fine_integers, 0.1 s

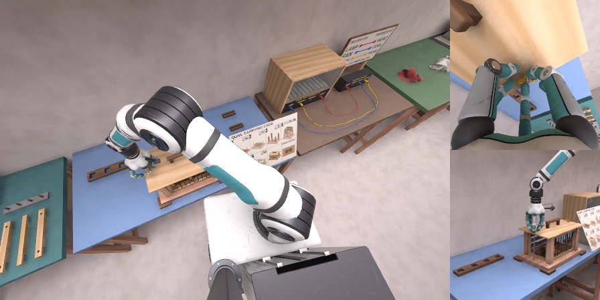R 416 480 227, 0 0 -100, -22 98 0, 38, tips 0 -28 146, 16 -5 147, 22 30 146, -9 13 147, -27 -9 146. Base. Camera 6 175 1004, 49 -10 -87, -19 -98 0
41649,48025,22675,-3477,31193,-6,3835,0,-2844,14646,1564,-507,14660,2163,2969,14621,-932,1345,14666,-2686,-912,14635,0,0,0

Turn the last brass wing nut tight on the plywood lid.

41476,47973,22503,3358,31212,-32,3825,0,-2803,14655,1554,-495,14662,2198,2966,14552,-930,1330,14667,-2638,-869,14650,-7,15,0
